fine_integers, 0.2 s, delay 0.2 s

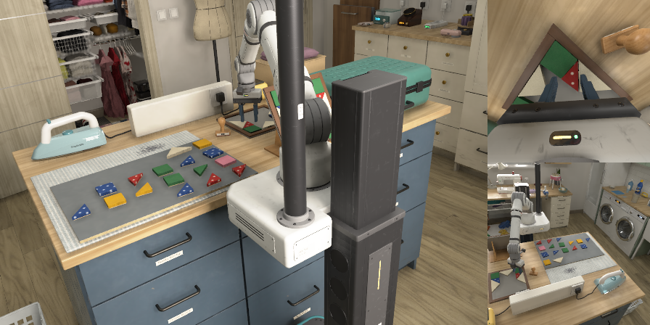R 664 -212 39, -1 0 -100, 71 71 0, 45. Base. Camera -760 692 683, 77 -46 -45, -55 -83 -8
66400,-21244,3883,-12023,-28968,16,4464,0,0,0

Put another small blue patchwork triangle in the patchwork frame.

59576,-14720,6507,-11815,-29060,15,5337,-4,0,0
